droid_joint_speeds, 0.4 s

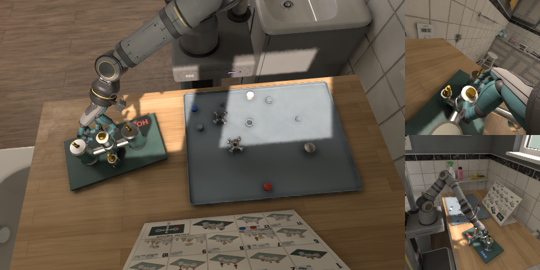R joints 152 -45 100 120 91 31 -24, 432 -297 948, 35 10 -93, 26 -97 0, 27, tips 13 12 91, 13 66 92, 5 37 61. Torso joints 539. Base. Camera 747 -16 1600, -42 0 -91, 7 100 -3

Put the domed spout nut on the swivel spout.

[-0.11, 0.02, -0.21, -0.07, -0.30, 0.12, 0.27, 0.67, 0.000, 0.000, 0.000, 0.000, 0.000, 0.000, 0.000, 0.000, 0.000, 0.000, 0.000, 0.000, 0.000]
